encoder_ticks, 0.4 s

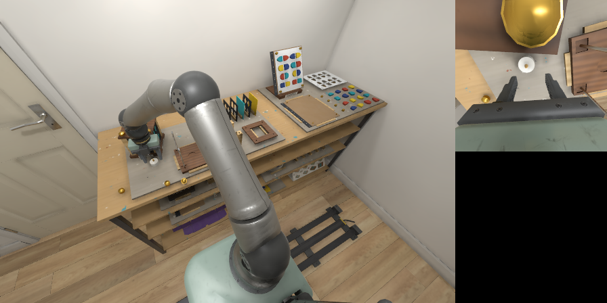R joints -4 42 26 89 -21 54 47, 573 212 72, 0 0 -100, -17 -99 0, 56. Torso joints 526. Base. Camera 2 116 674, 58 -29 -76, -44 -90 0
2005,2522,2347,3064,1806,2666,2580,56,526,0,0,2048

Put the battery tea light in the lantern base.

1977,2464,2316,3144,1709,2517,2580,56,526,0,0,2048
